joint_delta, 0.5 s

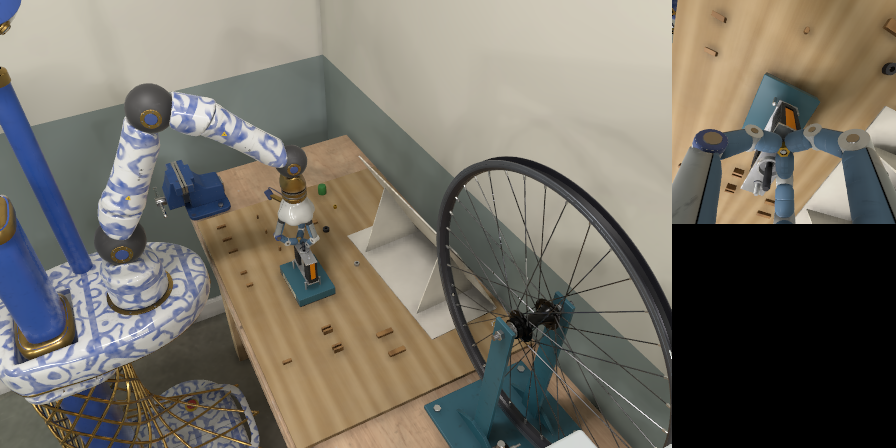R joints 6 19 -3 113 1 49 -6, 462 -62 130, -1 0 -100, 100 -6 -1, 6, tips 0 -11 132, 10 4 133, -9 6 132. Torso joints 582. Base. Camera 127 -1099 1140, 29 69 -66, 90 -42 -4

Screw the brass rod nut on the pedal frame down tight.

R529499532502485498340502t500498500i502500500m499501500 B500500500
